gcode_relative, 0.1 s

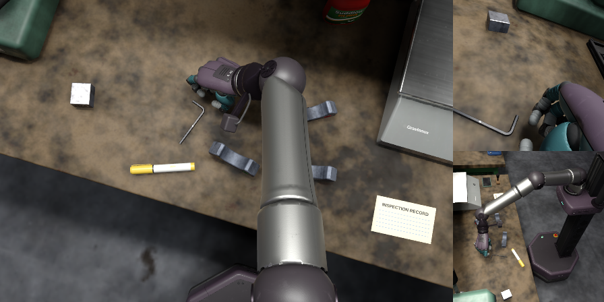R 670 316 25, -22 8 -97, 35 94 0, 9, tips 18 30 106, 18 65 108, 6 43 74, -10 40 66, -22 39 60. Camera 472 223 864, 12 3 -99, 28 -96 1

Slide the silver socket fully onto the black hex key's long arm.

G91 G1 X-8.8 Y4.3 Z-6.5 A0.0 B0.0 C0.6 S9.3
